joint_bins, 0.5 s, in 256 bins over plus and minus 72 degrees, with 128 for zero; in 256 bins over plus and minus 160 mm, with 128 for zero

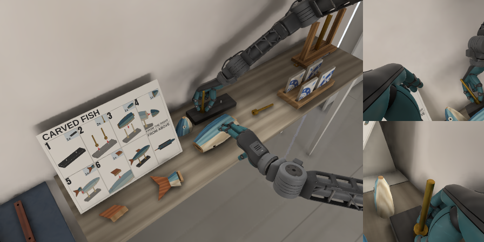R joints 17 46 -47 85 16 -32 81, 560 -285 838, 17 38 -91, 92 -40 1, 16, tips 14 33 122, 23 65 124, 6 63 123, -10 40 63. L joints 4 13 -19 92 89 -42 -78, 521 11 981, 36 -61 -71, -34 62 -71, 96, tips 15 12 123, 21 -106 124, 4 -106 125, -13 -107 122. Torso joints 503. Base. Camera 761 550 1716, -9 -66 -75, -99 12 0

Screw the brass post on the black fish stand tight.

115 110 147 133 93 97 161 3 128 127 130 128 125 128 128 127 129 128 129 123 128 128 128 128 128 128 128 255 128 128 128 128 128 128 128 128 128 128 128 128 128 128 128 128
